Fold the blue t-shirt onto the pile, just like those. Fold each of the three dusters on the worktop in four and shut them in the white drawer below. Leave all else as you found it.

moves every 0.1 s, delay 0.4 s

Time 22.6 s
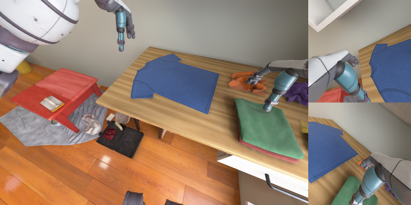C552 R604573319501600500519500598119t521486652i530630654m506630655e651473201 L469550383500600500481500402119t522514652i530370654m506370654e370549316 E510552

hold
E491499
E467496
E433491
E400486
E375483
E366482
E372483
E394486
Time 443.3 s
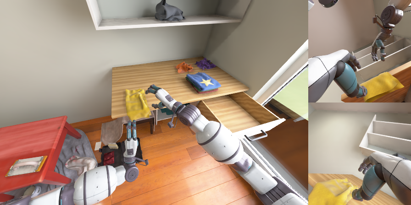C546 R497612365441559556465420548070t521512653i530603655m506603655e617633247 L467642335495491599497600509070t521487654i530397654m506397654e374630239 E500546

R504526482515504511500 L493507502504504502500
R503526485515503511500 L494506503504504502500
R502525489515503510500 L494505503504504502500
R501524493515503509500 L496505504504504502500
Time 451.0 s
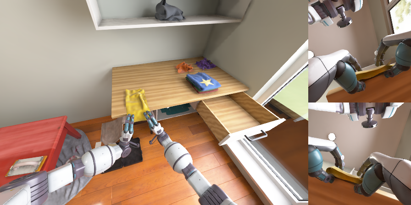C546 R488643359443454568513413451027t522530653i529579655m506576655e566653246 L462643352516454587487587548030t522470654i530419654m506420655e380628257 E500546

R501502498t500506500i500493499m500494499 L501502498t500494500i500504500m500505500
R501501498t500506500i500493499m500494499 L501502498t500494500i500505500m500505500
R501501498t500506499i500494499 L501502498t500494500i500505500m500506500
R500502498t500506500 L500501498t500494500i500505500m500506500
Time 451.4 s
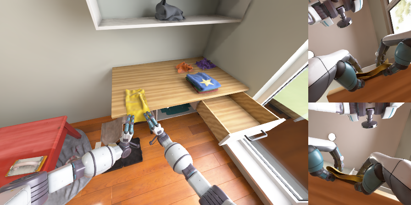C546 R488643358443454568513413451013t522537653i529571655m506568655e566653245 L462643352516454587487587548017t522462654i530424654m506427655e380628257 E500546

R500502498t500507499 L500501498t500494500i500505500m500506500
Rt500509498i500495499m500497499 Lt500493499i500506500m500505499
Rt501520493i499487495m500493496 Lt500495499i500507499
Rt503530488i499480491m501489494 Lt500493498i500505499
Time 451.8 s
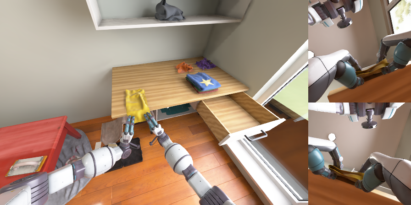C546 R488644357443454568513413451000t522542654i529564655m506562655e566653244 L463644351516454587487587548003t521455654i530430655m506433655e380629256 E500546

Rt503533487i499479491m501489494 Lt501482495i499509496m500507497
Lt503471490i499516493m501511495
Ri499480491 Lt504464485i498521490m501513493
hold
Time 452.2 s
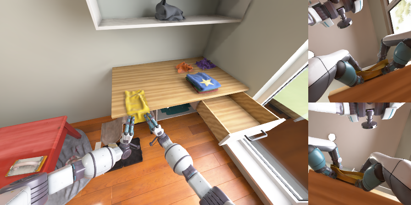C546 R488644357443454568513413451000t522543654i529563655m506562655e566653244 L463644350516454587487587548000t521454655i530434656m506436656e380629256 E500546

Ri498480491 Li494520491
R501500500 Li490515493
hold
Li493518492
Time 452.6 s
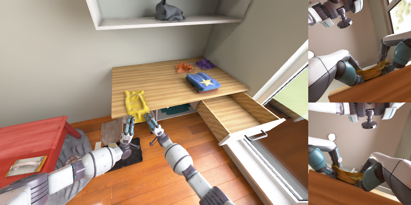C546 R488644357443454568513413451000t522544654i530562655m505562655e566653244 L463644350516454587487587548000t523452655i534435655m505436656e380629256 E500546

Li495520491
hold
Li492518492
Lt502471487i489516493
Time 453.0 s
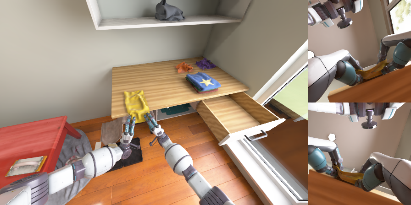C546 R488644357443454568513413451000t522543654i530562655m505561655e566653244 L463644350516454587487587548000t521448653i534435655m504439654e380629256 E500546

Li490517492
Li494521490
hold
hold
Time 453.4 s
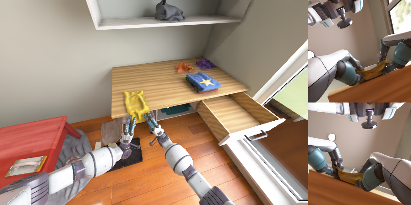C546 R488644357443454568513413451000t522543654i530562655m505561655e566653244 L463644350516454587487587548000t523447653i539436655m504440654e380629256 E500546

Li495523490
hold
hold
Li491520491
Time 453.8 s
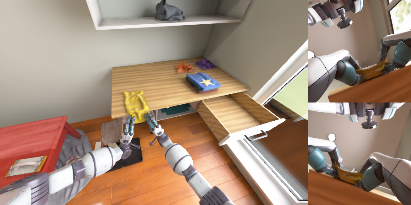C546 R488644357443454568513413451000t522543654i530562655m505561655e566653244 L463644350516453587487587549000t523447653i534432656m504439654e380629256 E500546

L500500500
hold
hold
Li490518492
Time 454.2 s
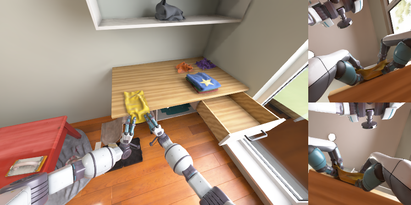C546 R488644357443454568513413451000t522543654i530562655m505561655e566653244 L463644350516454587487587548000t523446653i539435655m504440654e380629256 E500546

hold
Li492520491
Li495522490
hold
Li490519491
hold
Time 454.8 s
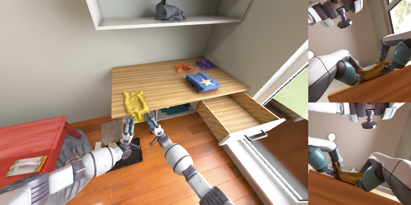C546 R488644357443454568513413451000t522543654i530562655m505561655e566653244 L463644350516454587487587548000t521446653i534433656m504440654e380629256 E500546

hold
Li495522490
Li496523490
hold
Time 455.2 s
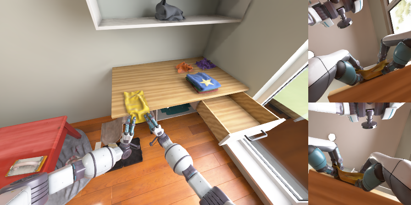C546 R488644357443454568513413451000t522543654i530562655m505561655e566653244 L463644350516454587487587548000t521446653i535433656m504440654e380629256 E500546

hold
Le503507489
Le507515477
L499501499e511519471
Le513519471
Le515518471
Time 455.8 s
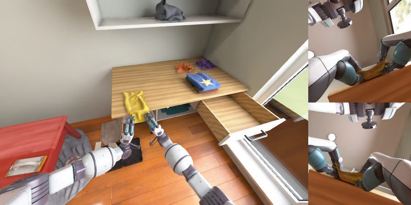C546 R488644357443454568513413451000t522543654i530562655m505561655e566653244 L463644350516454587487587548000t520446653i531431656m504438654e380629256 E500546

L498501500e517518471
L498501499e519518471
Le521518472
L498501499e523517473
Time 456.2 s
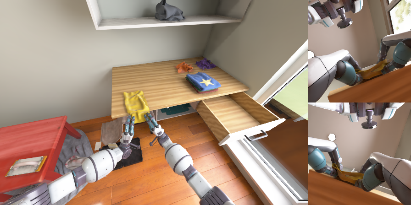C546 R488644357443454568513413451000t522543654i530562655m505561655e566653244 L463644350516453587487586549000t520447653i530431656m504438655e384636246 E500546

Le525516474
L498501499499499499500e527515475
Le529515476
Le531514478
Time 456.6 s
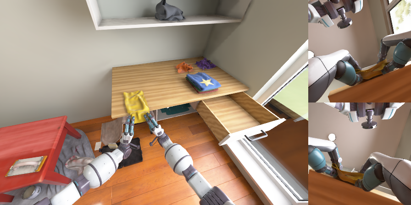C546 R488644357443454568513413451000t522543654i530562655m505561655e566653244 L463644350516453587487586549000t520447653i530431656m504438655e392643235 E500546

Le533513479
L498501500e535512481
Le534510483
L498501499e523506489
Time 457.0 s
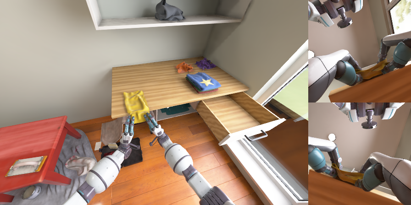C546 R488644357443454568513413451000t522543654i530562655m505561655e566653244 L463644350516454587488587548000t520447653i530431656m504438655e403649225 E500546

Le509502495
hold
hold
hold
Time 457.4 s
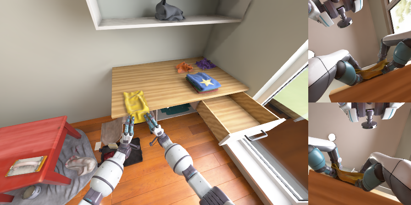C546 R488644357443454568513413452000t522543654i530562655m505561655e566653244 L463644350516453587488587549000t520447653i530431656m504438655e416654217 E500546

R501495499498500500500 L499495499497500500500
R501489498495500499500 L499489497495500499500
R502485496494500498500 L500485496494500498500
R502483496494500498500 L500484496494500498500
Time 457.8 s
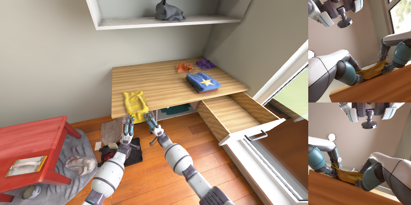C546 R488644357443454568513413452000t523544654i530562655m506558653e566653244 L463644350516453587488587549000t520447653i530431656m504438655e419655216 E500546

R502482497493500498500 L500483497493500498500
R501481498492500498500 L499482498493500498500
R501480498492501498500 L499480498492500498500
R501479498492501498500 L499479498492500498500
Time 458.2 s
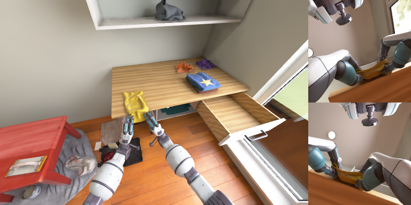C546 R488641356443458570512411456000t523544654i530562655m506558653e569654240 L463641350515458590489589543000t520447653i530431656m504437655e417654212 E500546

R502478498492500498500 L500478498492500498500
R502477499491500498500 L500477499491499498500
R501476501491500498500 L500476500491499498500
R501475502490500498500 L499475502490500497500
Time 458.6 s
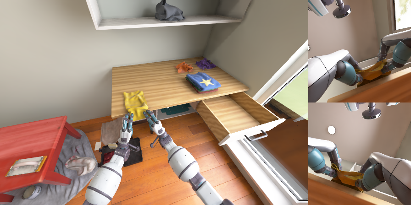C546 R488633356442468575509406466000t523544654i530562655m506558653e575654232 L463634349514468593492594534000t520447653i530431656m504437655e416654204 E500546

R501474506490500497500 L498474505490500497500
R500474509490500497500 L498474509490500497500
R500473513490500497500 L498474512490500497500
R500472515489500497500 L497473514490500497500
